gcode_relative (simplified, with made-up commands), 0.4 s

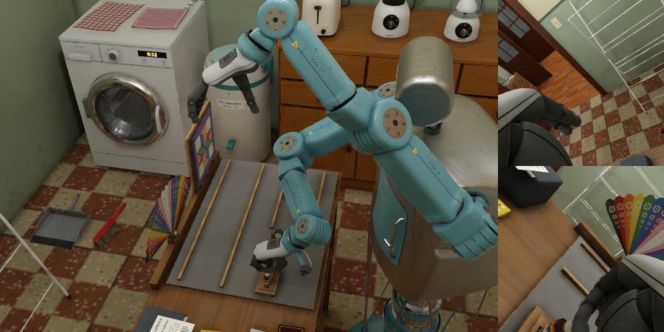R 454 2 72, 5 -10 -99, 93 -35 8, 0, tips 17 41 105, 20 50 106, 7 44 67. L 533 51 636, 1 0 -100, -100 0 -1, 96, tips 15 12 123, 21 -106 124, 4 -106 125. Base. Camera 574 944 1225, -7 -77 -63, -99 12 -4

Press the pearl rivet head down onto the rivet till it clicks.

T1 G91 G1 X-0.6 Y-0.7 Z-8.8
T1 M100 (middle) 0.1 1.1 -1.8
